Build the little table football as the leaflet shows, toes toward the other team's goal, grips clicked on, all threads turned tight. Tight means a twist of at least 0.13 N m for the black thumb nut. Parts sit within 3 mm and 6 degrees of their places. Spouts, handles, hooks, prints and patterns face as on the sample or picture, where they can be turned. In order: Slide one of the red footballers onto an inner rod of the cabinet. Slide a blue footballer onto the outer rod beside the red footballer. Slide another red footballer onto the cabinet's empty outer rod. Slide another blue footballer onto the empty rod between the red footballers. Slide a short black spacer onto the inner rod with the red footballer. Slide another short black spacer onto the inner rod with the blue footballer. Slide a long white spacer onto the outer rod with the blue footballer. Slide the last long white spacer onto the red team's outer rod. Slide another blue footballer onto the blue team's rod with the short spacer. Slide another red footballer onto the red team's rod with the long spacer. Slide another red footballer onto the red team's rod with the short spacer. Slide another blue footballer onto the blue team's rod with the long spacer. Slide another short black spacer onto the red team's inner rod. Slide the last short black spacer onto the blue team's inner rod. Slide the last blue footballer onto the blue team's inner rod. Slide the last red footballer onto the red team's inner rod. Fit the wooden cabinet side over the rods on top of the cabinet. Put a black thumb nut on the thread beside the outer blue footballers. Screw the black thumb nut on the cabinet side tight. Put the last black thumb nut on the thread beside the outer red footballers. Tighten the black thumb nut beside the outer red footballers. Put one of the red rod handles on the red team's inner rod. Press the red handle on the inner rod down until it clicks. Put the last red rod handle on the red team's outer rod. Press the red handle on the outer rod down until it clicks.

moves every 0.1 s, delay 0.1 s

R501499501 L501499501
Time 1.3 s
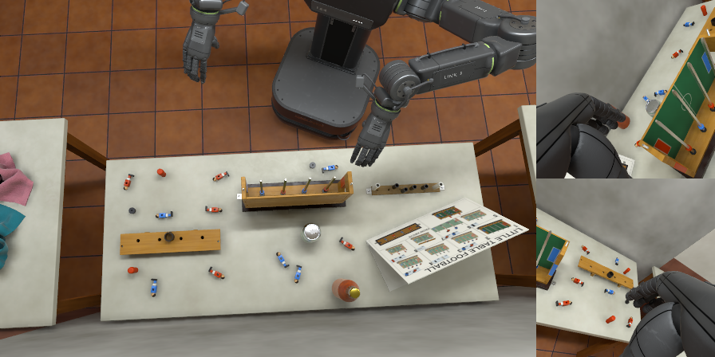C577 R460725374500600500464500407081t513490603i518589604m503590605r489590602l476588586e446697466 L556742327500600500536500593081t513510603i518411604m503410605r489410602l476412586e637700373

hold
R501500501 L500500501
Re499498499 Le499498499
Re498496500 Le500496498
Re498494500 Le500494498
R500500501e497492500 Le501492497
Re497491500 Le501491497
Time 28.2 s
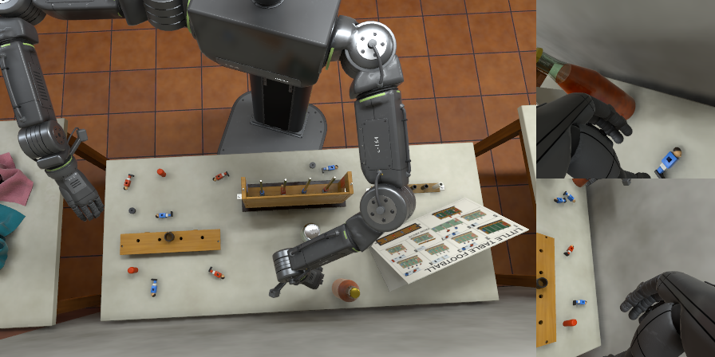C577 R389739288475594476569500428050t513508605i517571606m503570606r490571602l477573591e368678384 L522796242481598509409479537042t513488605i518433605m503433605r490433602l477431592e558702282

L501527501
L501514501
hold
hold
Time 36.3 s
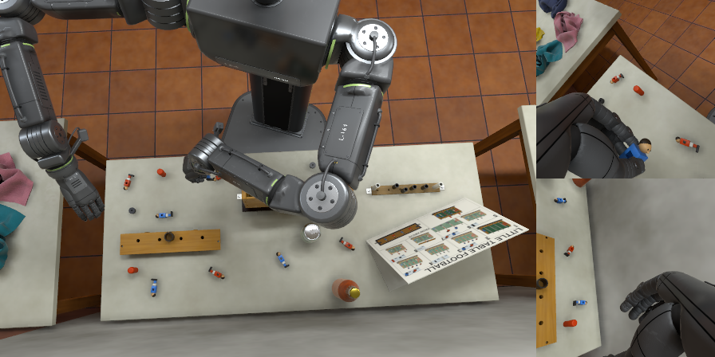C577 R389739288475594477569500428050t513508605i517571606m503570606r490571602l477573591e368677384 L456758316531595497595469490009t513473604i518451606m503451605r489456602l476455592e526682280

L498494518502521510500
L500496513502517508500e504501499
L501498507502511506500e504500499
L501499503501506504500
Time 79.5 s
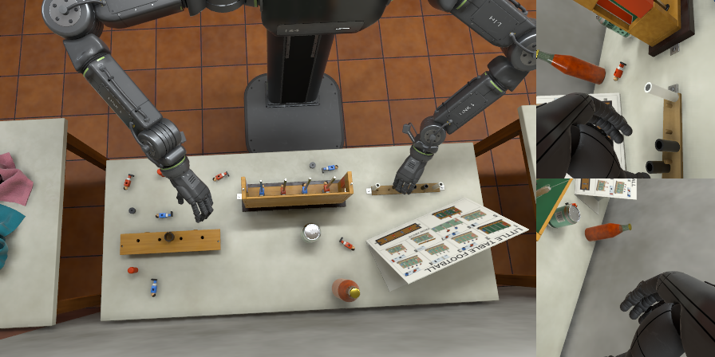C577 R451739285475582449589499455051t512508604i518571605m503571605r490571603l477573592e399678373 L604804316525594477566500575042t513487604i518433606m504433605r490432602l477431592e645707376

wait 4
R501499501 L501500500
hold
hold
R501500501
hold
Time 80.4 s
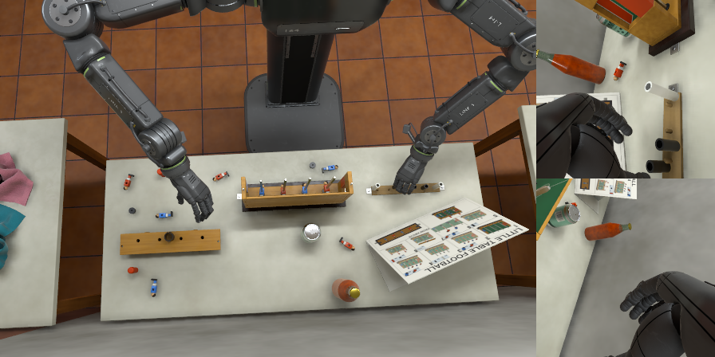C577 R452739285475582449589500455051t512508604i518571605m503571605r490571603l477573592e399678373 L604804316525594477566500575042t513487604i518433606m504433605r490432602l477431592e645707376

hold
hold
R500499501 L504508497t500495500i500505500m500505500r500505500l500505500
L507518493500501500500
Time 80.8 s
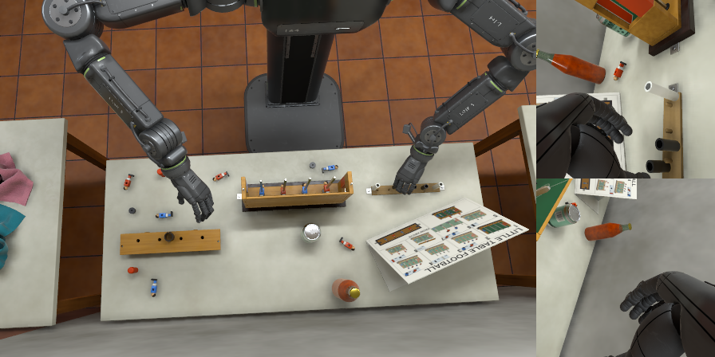C577 R452739285475582449589499455051t512508604i518571605m503571605r490571603l477573592e399678373 L604805316525594477566500575040t513487605i518434606m504434605r490433602l477432592e645707376

L510527490i500506500m500505500r500505500l500505500
L510530490t500496500i500506500m500505500r500505500l500505500
L509527492t500496500i500506500m500505500r500505500l500505500
L507521495t500496500i500506500m500505500r500505500l500505500
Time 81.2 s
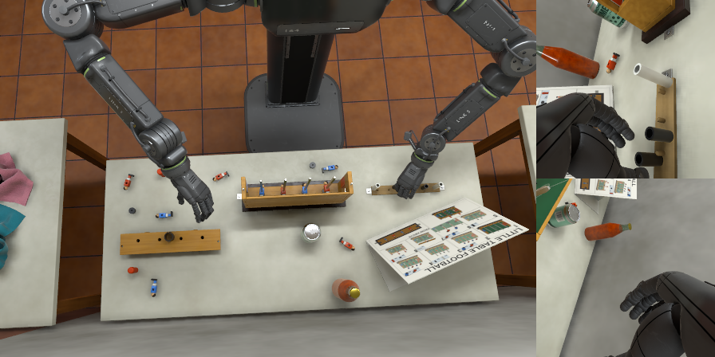C577 R452739285475582449589500455051t512508604i518571605m503571605r490571603l477573592e399678373 L607813312525594477567500574029t513482605i518441606m504440605r490439602l477438592e643712375

L504512498t500496500i500506500m500505500r500505500l500505500
L501506500t500496500i500506500m500505500r500505500l500505500
Lt500495500i500506500m500505500r500505500l500505500
L500500501t500495500i500506500m500505500r500505500l500505500
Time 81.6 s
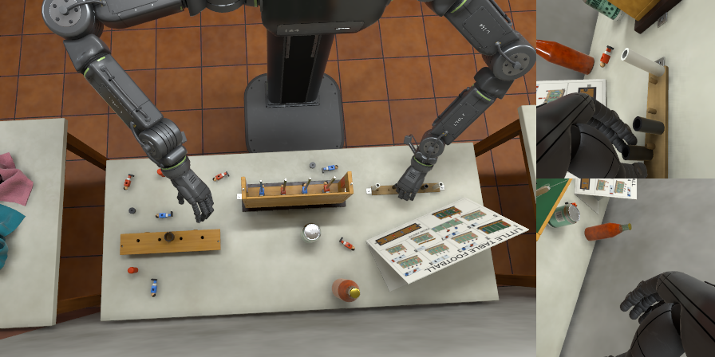C577 R452739285475582449589499455051t512508604i518571605m503571605r490571603l477573592e399678373 L608817311525594477567500574017t513477605i518448606m504447605r490446602l477444592e640717375

Lt500495500i500507500m500505500r500505500l500505500
Lt500495500i500507500m500505500r500505500l500505500
Lt500499500i500503499m500505500r500505500l500505500
Lt500497500i500504499m500501500r500506500l500506500
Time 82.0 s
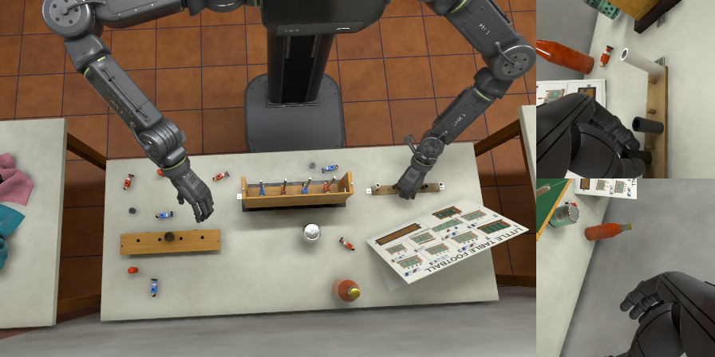C577 R452739285475582449589499455051t512508604i518571605m503571605r490571603l477573592e399678373 L608817311525594477567500574008t513474605i518454606m504452606r490452602l477451592e640717375

Lt500491497i499505498m500501499r500508500l500507500
Lt501485495i499508497m500501498
Lt502483494i499509497m500503498
Lt502486495m500505497
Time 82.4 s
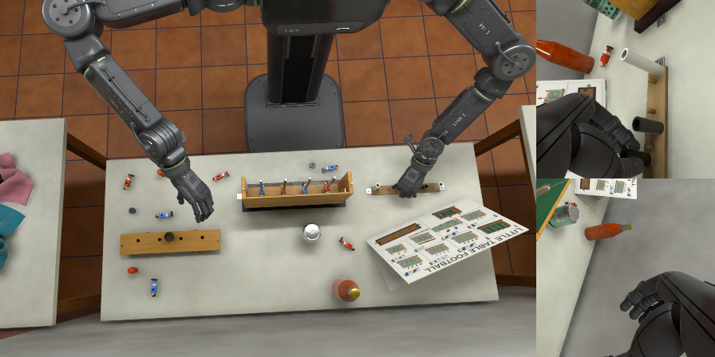C577 R452739285475582449589500455051t512508604i518571605m503571605r490571603l477573592e399678373 L608817311525594477567500574006t512472604i518454606m503451605r490460602l477458592e640717375

L500497501t502487496i499510496
L500491501i499511496
L499480500
L498467499499502499500
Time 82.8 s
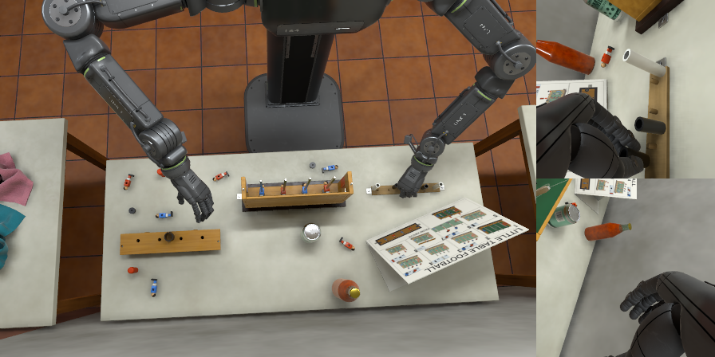C577 R452739285475582449589500455051t512508604i518571605m503571605r490571603l477573592e399678373 L608816311525594477567500574006t512472604i518455606m503452605r490460602l477458592e640716375

L493455496499504497500
L485446493498507496500
L475442490498510497500t501487496i499506498m501506498l500501500e509460484
L467443488498511497500
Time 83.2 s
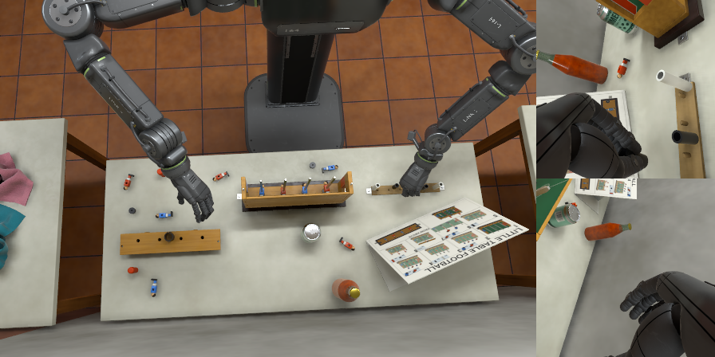C577 R452739285475582449589500455051t512508604i518571605m503571605r490571603l477573592e399678373 L604799309527593473572499570003t513470604i518458606m503451605r490460602l477459592e646703372

L460446486498512498500
L455450486499512498500
L450453488499513499500
L447456489499513500500t501490497i499505498m500507497
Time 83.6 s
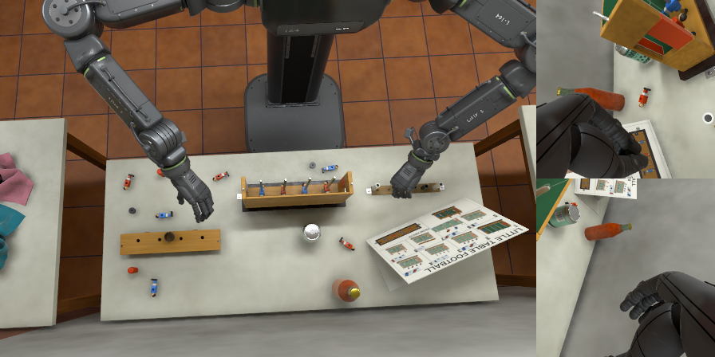C577 R452739285475582449589500455051t512508604i518571605m503571605r490571603l477573592e399678373 L592784305526591469579499561003t513470604i518458606m504451606r490460602l477459592e646695367

L444459491499514501500t501492497i499504498e483479467
L442463493499514501500e479479464
L440466496500514501500t501491497e476479463
L439469498500513502500m501505498e472481463
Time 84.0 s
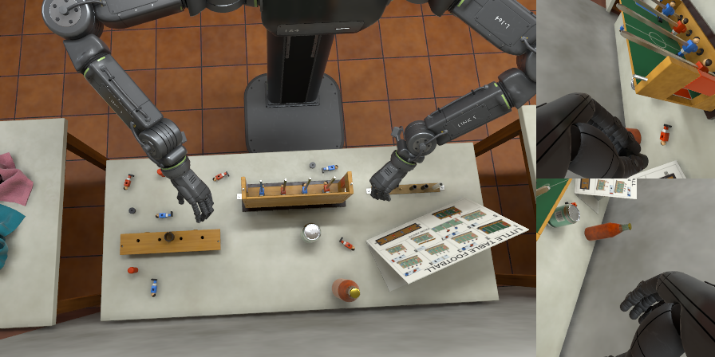C577 R452739285474582449589500455051t512508604i518571605m503571605r490571603l477573592e399678373 L573770301520591464588499548004t513471604i518457605m503452605r490460602l477459592e641688357

L437471500501513502500
L436473502501513503500
L435476505502514503500
L435479507502514504500
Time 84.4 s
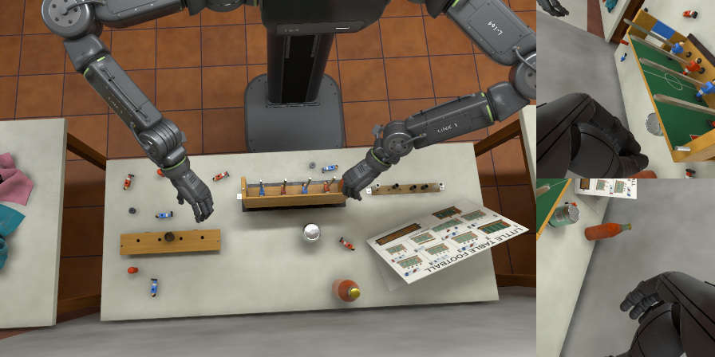C577 R452739285475582449589499455051t512508604i518571605m503571605r490571603l477573592e399678373 L552761301513592463594501534004t513471604i518457605m504452606r490460602l477459592e631682344

L434482509502514504500
L434485511503514504500e453489471
L434489513504514504500t501489497m500506497e448489472
L434494515505514505500
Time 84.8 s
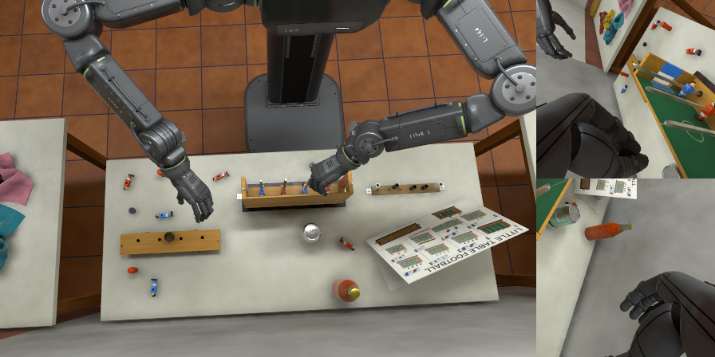C577 R452739285475582449589500455051t512508604i518571605m503571605r490571603l477573592e399678373 L527755304502594465598504517004t513471604i518457605m503452606r490460602l477459592e613677332

L442500515506513505500m500507497
L456506512506511505500t501487496i499505498
L474508508505508504500t501487495i499506498
L488506505
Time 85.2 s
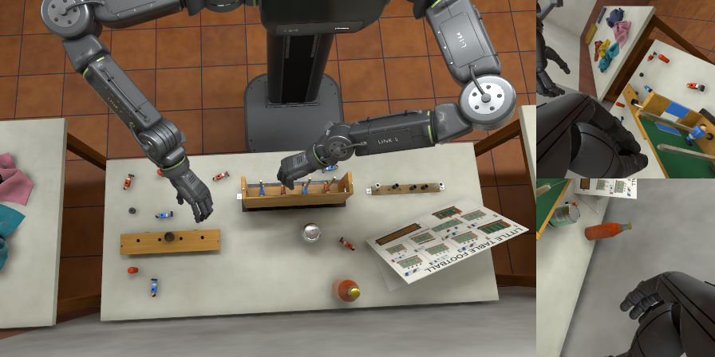C577 R451740285475582449589499455051t512508604i518571605m503571605r490571603l477573592e399678373 L511756308494595471600508505003t513470604i517457605m503452605r490460602l477459592e601676327

hold
Lt501488496m501508496
hold
hold
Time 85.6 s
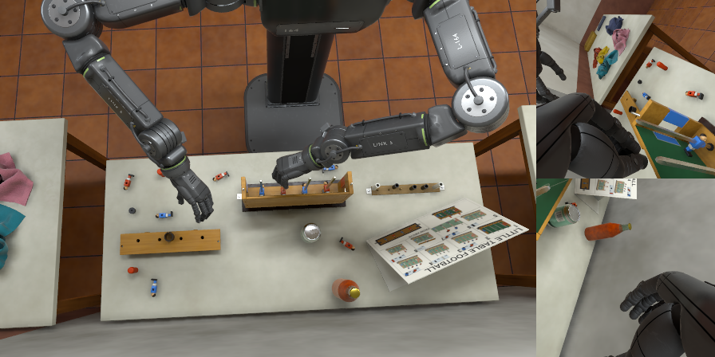C577 R452739285475582449589499455051t512508604i518571605m503571605r490571603l477573592e399678373 L509757308492596473600509503003t513470604i517457606m503452605r490460602l477459592e598677326

L501501501502500501500
L501503502506500501500
L501505503509500501500
L501506503511500501500t499488496
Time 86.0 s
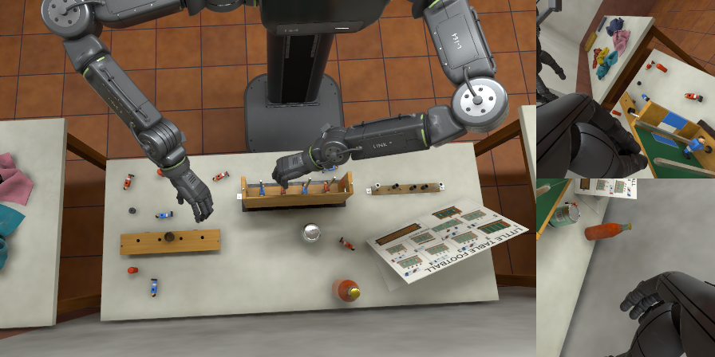C577 R452739285475582449589499455051t512508604i518571605m503571605r490571603l477573592e399678373 L509758309491597476599510503003t513470604i517457606m503452605r490460602l477459592e598677326

L501505502511500501500
L501505502508500501500
L502504501
L502505501
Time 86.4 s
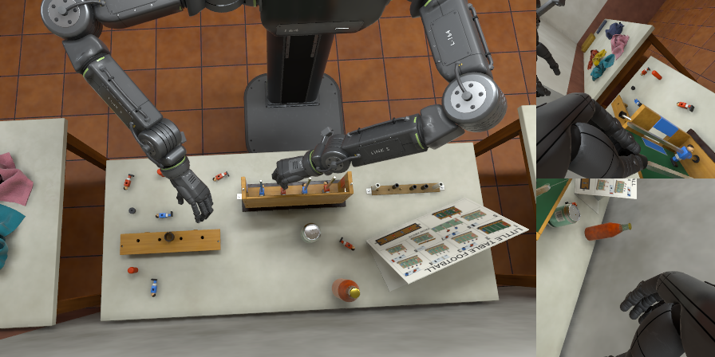C577 R451739285475582449589499455051t512508604i518571605m503571605r490571603l477573592e399678373 L509760310490599487599511504003t513471604i517457606m503452605r490460602l477459592e592671325

L502505502
L501505502
L500505501
L500505501
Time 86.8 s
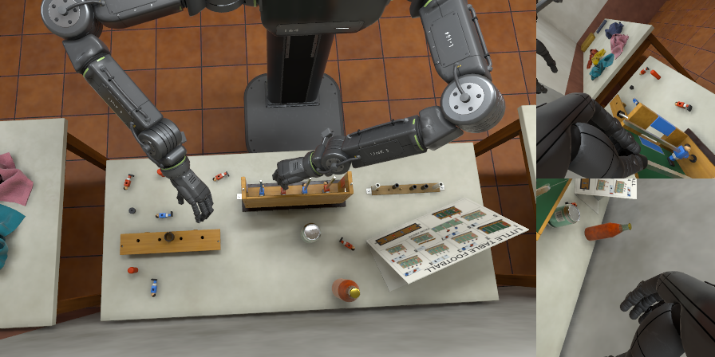C577 R452739285475582449589499455051t512508604i518571605m503571605r490571603l477573592e399678373 L509762310490599488599511504003t513471604i517457605m503452605r490460602l477459592e592672325

L501505501
hold
hold
hold
